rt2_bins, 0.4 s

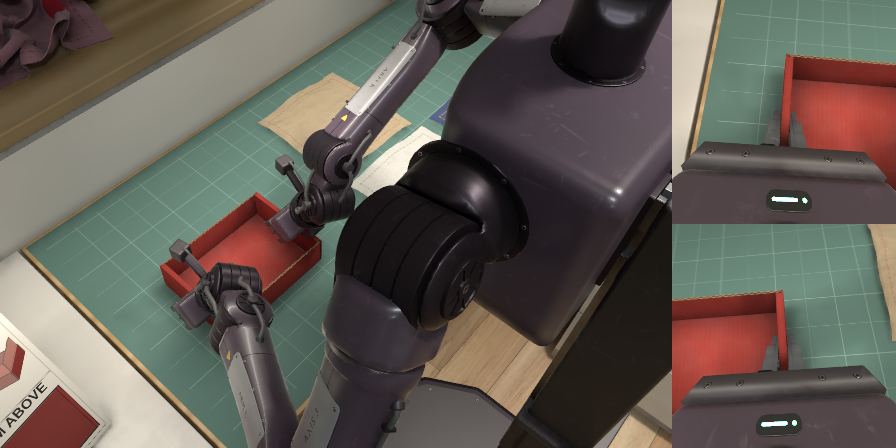R 479 4 26, 60 -1 -80, 0 -100 2, 9. L 465 224 25, 58 1 -82, 0 -100 -2, 9. Base. Camera -75 503 979, 39 -47 -79, -75 -67 3

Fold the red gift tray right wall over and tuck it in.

0 116 117 132 128 128 128 244 116 118 132 128 128 128 250 128 128 128
